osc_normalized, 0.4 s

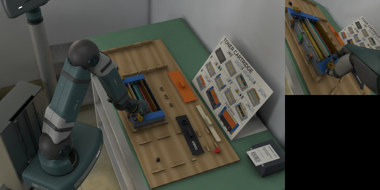R 196 413 82, -1 2 -100, 37 93 1, 13, tips 15 27 124, 15 67 125, 6 45 71. Base. Camera 675 -641 1386, -29 65 -71, 92 40 0

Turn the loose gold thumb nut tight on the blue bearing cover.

[0.000, 0.000, 0.000, 0.000, 0.000, 0.000, 0.81, -0.100, 0.041, -0.001, 0.090, -0.034, 0.000, 0.000, 0.000, 0.000, 0.000, 0.000, 0.000]
